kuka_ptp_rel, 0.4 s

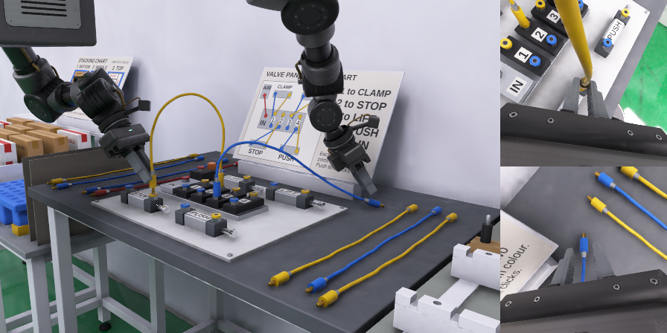R joints 77 27 -124 62 -41 -25 -15, 677 -397 46, 44 -32 -84, -58 -81 0, 30. L joints 31 17 -79 119 -45 -60 69, 294 -71 81, 22 -57 -79, -93 -36 0, 14. Torso joints 882. Camera -284 -935 345, 70 67 -23, 69 -72 1

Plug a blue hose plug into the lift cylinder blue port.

R: PTP_REL {A1 -4.30, A2 -3.02, A3 -0.47, A4 -9.38, A5 4.30, A6 2.93, A7 -2.91}
L: PTP_REL {A1 -0.73, A2 0.34, A3 -0.35, A4 -0.94, A5 2.89, A6 0.48, A7 -3.10}
L: GRIP(0.0)
